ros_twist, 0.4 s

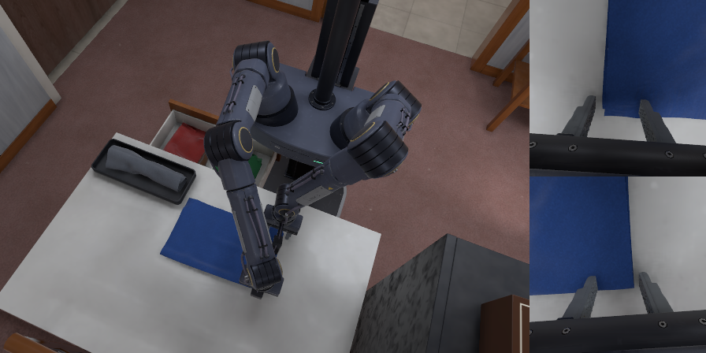R 576 21 822, -5 -4 -100, -4 100 -4, 53. L 401 13 821, 5 -4 -100, 4 -100 4, 55. Base. Camera 808 71 1940, -45 -13 -88, -36 93 5

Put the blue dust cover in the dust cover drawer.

right_twist: {linear: {x: 0.001, y: -0.001, z: -0.016}, angular: {x: 0.00, y: 0.00, z: 0.00}}
right_gripper: {position: 0.053}
left_twist: {linear: {x: -0.001, y: 0.001, z: -0.017}, angular: {x: 0.00, y: 0.00, z: 0.00}}
left_gripper: {position: 0.055}
cmd_vel: {linear: {x: 0.000, y: 0.000}, angular: {z: 0.000}}
